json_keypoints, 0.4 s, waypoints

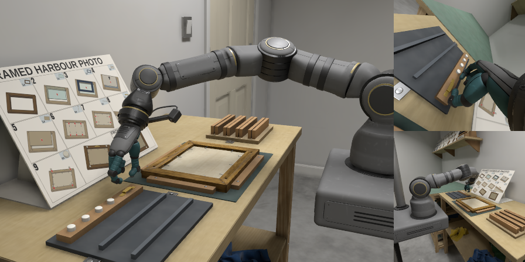R 535 300 43, 0 3 -100, 3 100 3, 17, tips 14 19 90, 14 60 91, 5 37 62. Base. Camera 108 904 352, 39 -88 -27, -91 -40 0
{"arm": {"points": [535.2, 295.9, 162.4, 534.1, 281.4, 41.9, 535.2, 318.2, 43.1], "thumb": [14.3, 18.7, 90.3], "index": [14.3, 59.8, 91.3], "middle": [4.9, 36.6, 62.1]}, "base": [0.0, 0.0, 0.000]}

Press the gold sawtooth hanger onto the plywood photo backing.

{"arm": {"points": [532.5, 297.6, 153.0, 531.9, 282.7, 32.5, 531.7, 319.7, 33.6], "thumb": [14.2, 18.8, 90.0], "index": [14.3, 59.7, 91.3], "middle": [4.8, 36.6, 61.4]}, "base": [0.0, -0.2, 0.000]}
